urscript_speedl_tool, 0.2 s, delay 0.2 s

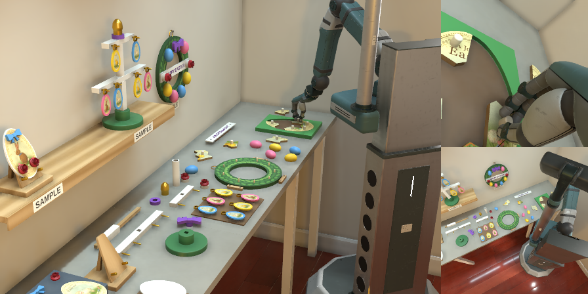R 360 1010 2754, 3 100 6, -56 -3 83, 6, tips 15 35 125, 24 57 126, 7 55 126. Base. Camera 1046, 0 39 92, 100 -1 0

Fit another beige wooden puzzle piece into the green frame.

speedl(in_tool([0.000, 0.000, 0.000, 0.00, 0.00, 0.00]), a=5)
rq_move(208)
set_thumb([0.000, 0.011, -0.001])
set_index([-0.001, -0.008, -0.001])
set_middle([0.000, -0.006, -0.001])
set_base([0.000, 0.000, 0.00])
